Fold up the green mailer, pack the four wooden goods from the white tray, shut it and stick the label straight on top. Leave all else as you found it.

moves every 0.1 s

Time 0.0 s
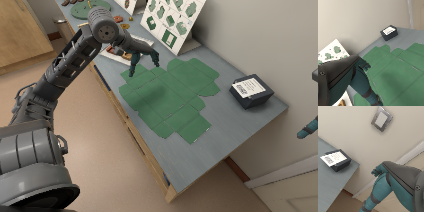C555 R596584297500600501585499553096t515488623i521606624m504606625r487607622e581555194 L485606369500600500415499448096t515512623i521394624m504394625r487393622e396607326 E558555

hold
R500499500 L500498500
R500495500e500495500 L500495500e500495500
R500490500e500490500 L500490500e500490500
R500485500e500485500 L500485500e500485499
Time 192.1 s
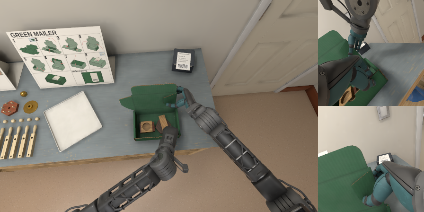C569 R513667327424561522528500596055t516512624i521582626m504582625r488583622e599638220 L515686284505598517477518404000t516460624i520447626m505450624r488454621e429648203 E500569

R519501480
R524501477t499502500
R528500480t499501500 Lt500469483i498525487m499505497r501503499
R534500483t499499500
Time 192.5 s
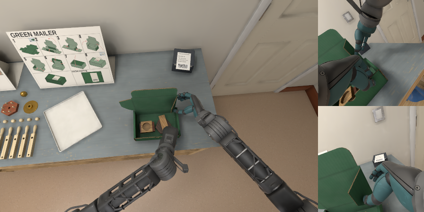C569 R523667318424561522528500596053t515514624i521582626m504582625r488583622e608634211 L515686284505598517477518404000t516460623i521447626m505450624r488454621e429648203 E500569

R541499488t500498500
R545497493t500497500 Li497524487m501504498
R540497497
R523498498
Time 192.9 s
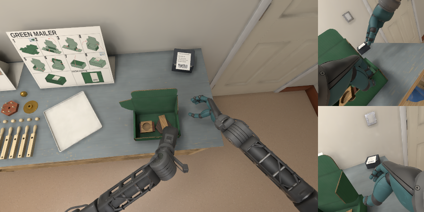C569 R540666315424561522528500596055t515512624i521582626m504582625r488583622e621623207 L515686284505598517478518404000t516460623i522446626m504450624r488454621e429648203 E500569

hold
hold
hold
R497501490504492491500t500510500i500491500m500490500r500491500 L500500499t499480492i498516494m500503499r500502499
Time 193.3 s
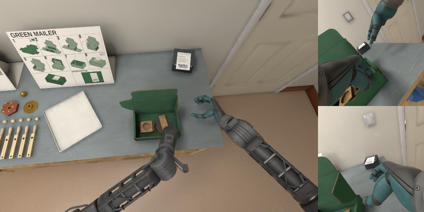C569 R541666314424561522528500596056t515511624i521582626m504582625r488583622e622622207 L515686284504598517478518404000t517459623i522446626m505450624r488454621e429648203 E500569

R494500479507485482500t500512500i500488500m500488500r500488500 L500497499t500497499i500503499m500501500r500501500
R494499473509482478500t500512500i500488500m500488500r500488500 L501495500t500502500i500498500m500498500r500498500
R493500472508482478500t500505500i500494500m500494500r500494500 L501491500500499500500t500503500i500495500m500496500r500496500
R492501473508482478500t500502500i500496500m500496500r500496500 L502480499500496500500t499507500i500490500m500492500r500490500e507501501
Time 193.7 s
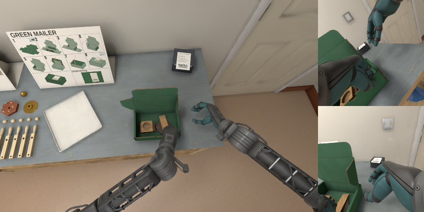C569 R539667304440579514503485599031t515523624i521569626m504569626r488570622e628614208 L515684284504598517478518404002t517462624i522444626m505448624r488452621e430648203 E500569

R492500473509481478500t500502500 L501469497500494500500t498521500i499481499m500485500r500477501e511501500
R492500473509481478500t500501500i500498500 L489467495500497500500t499526500i499481499m500474501r499468500
R492500472508482478500t501509498i500494498m500497499 L472474493500502500500t499520500i499482499r500474500
R489501472508482478500t500503499i500498499m500499499e505491508 L452485491500508501500m500485500
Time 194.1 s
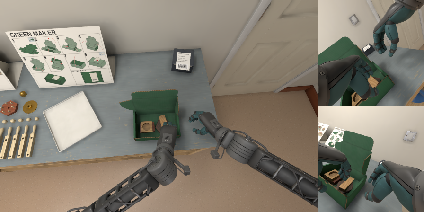C569 R537667293465593512472477593026t515526624i521566625m504567625r488568622e632608210 L510672282504598517481518403047t515486624i521423625m504424626r487422622e428648202 E500569

R484501472508483479500t500501500i500501500m500501500e499500508 L442492490501512500500
R470502477506488482500t500497501 L438495489501515500500
R454503481504495486500t500498501 L437496489501515500500
R444502489501503492500 L437496489501515500500e415445499
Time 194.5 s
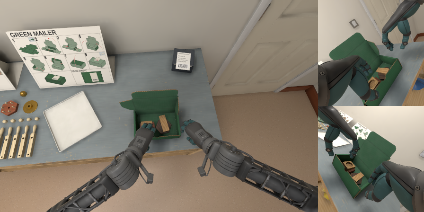C569 R526668283488598517450479584026t515527624i521567625m504568625r488568622e626617213 L486669278507598518463519409056t515489624i521418625m504418625r488418622e396637198 E500569

R441502496500508497500 L439496490500514499500e421434498
R439502500499510499500 L441496496498509496500e435431495
R439502499499511499500 L443497504496502492500
R439503499499511499500e427535506 L456499515493493488500
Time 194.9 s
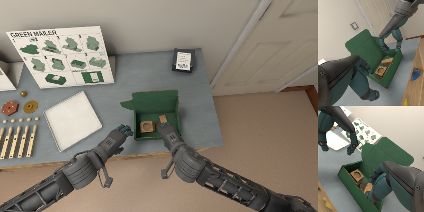C569 R502669282493598517461481590026t515526624i521567625m504568625r488568622e598640215 L462667276515598514453520414056t515489624i521418625m504418625r488418622e368609197 E500569

R441505500499511500500e430525506 L469501523490485486500
R455512500499507500500 L480502527489480485500
R470521498500503500500 L483502527489479485500
R485518498500501500500 L485502528489478484500
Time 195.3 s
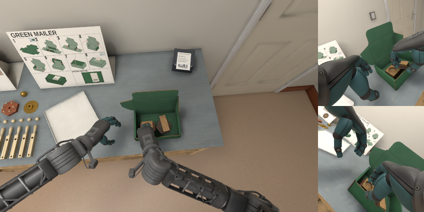C569 R483674282495598517471483594026t515526624i521567625m504568625r488568622e576647216 L452668286533594506479513403056t515489624i521418625m504418625r488418622e365605199 E500569

L485503530489479484500
L486503536491480483500
L488503543495482481500
L491503550499484480500
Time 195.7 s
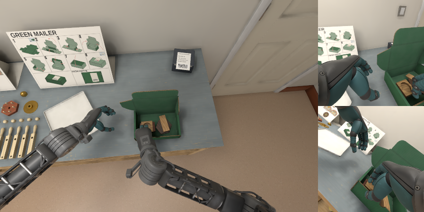C569 R481676282495599517472483594026t515526624i521567625m504568625r488568622e575647216 L447668300554584507510502400056t515489624i521418625m504418625r488418622e369612201 E500569

L493502554502486481500
L494502556504487481500
L495502554505488482500
L497502536503492488500
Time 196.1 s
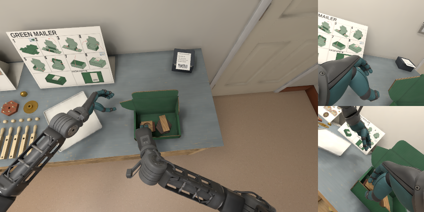C569 R481676282495598517472483594026t515526624i521567625m504568625r488568622e575647216 L445669324573565522529500404056t515489624i521418625m504418625r488418622e378623209 E500569

L499501515501496495500
hold
hold
hold
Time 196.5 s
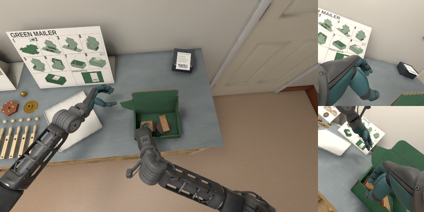C569 R481676282495599517472483594026t515526624i521567625m504568625r488568622e575647216 L445669328575562525532499405056t515489624i521418625m504418625r488418622e380625211 E500569

hold
R500508501t500505500i500496500m500495500r500494500 L507500500
R499516501500501500500 L514499501501500500500
R500520501i500495500m500495500r500494500 L518499502
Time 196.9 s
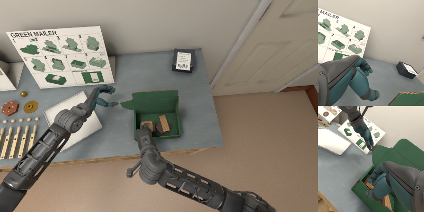C569 R481679282496599517472483594020t515530624i521564625m504564625r488564622e575647215 L447669328575562525532500405056t515489624i521418625m504418625r488418622e382627211 E500569

R500517500t500504500i500495500m500495500r500494500 L518499502
R500511500t500504500i500495500m500495500r500494500 L517499502500501500500
Ri500495500m500495500r500494500 L517499502
Rt500504500i500495500m500495500r500494500 L510500501
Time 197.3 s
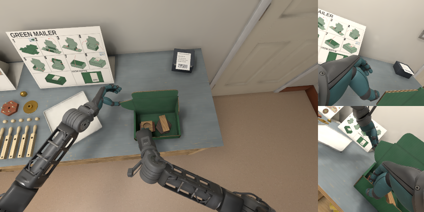C569 R481684282495598517472483595010t515534624i521559626m504559625r488557622e575647215 L455668329575561525531500405056t515489624i521418625m504418625r488418622e387631212 E500569

Rt500504500i500499500m500495500r500494500
Rt500504500i500501500m500495500
Rt500504500m500495500
Rt500504500
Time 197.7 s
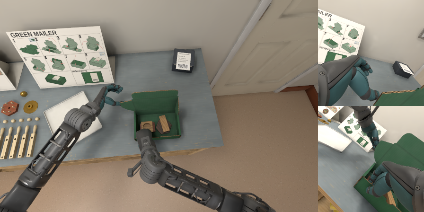C569 R481684282495598517472483595003t515538624i521559626m504553626r487551622e575647215 L456668329575561525531500405056t515489624i521418625m504418625r488418622e388632212 E500569

Rt500504500m500499499
Rt500506498i500495499m500497498r500498500
Rt502519492i499488496m501493496
Rt504530484i499481492m501488494
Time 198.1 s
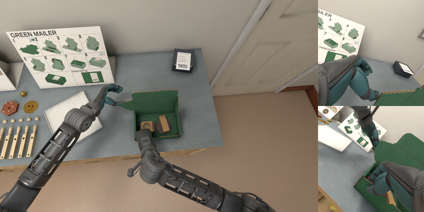C569 R481684282495599517472483595000t516541624i521556625m504553626r487550622e575647215 L456668329575561525531500405056t515489624i521418625m504418625r488418622e388632212 E500569

R500502500t504532482i499481491m501487493r501494497 L500500500500499500500
R500503500i499481491m501487493r501493496 L500501497
R500503500t503531483 L503501487
Rr501495498 L505501478
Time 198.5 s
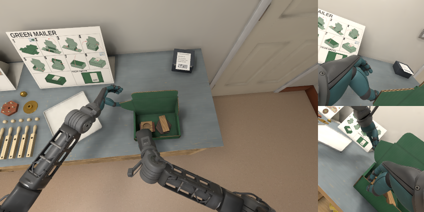C569 R481685282495598517472483595000t517542623i524555625m502551625r487549621e575647214 L456668327575561525532500405056t515489624i521418625m504418625r488418622e389633209 E500569

Rm503489494 L507501473
L509500473e503501476
L514500475e507504478
L519501478e513507481
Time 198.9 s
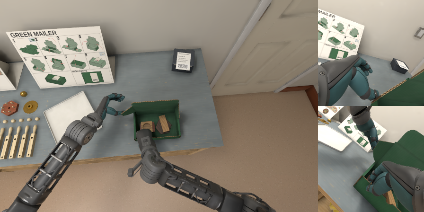C569 R481685282495598517472483595000t518542624i524555625m506551625r487548622e575647214 L459669316575562525532500405054t514487624i521418625m504418625r488418622e390633200 E500569

L524501484e519511485
L527500489t502505501e523513490
L529500496t502507501e525514497
L529499502t503508501e526514503
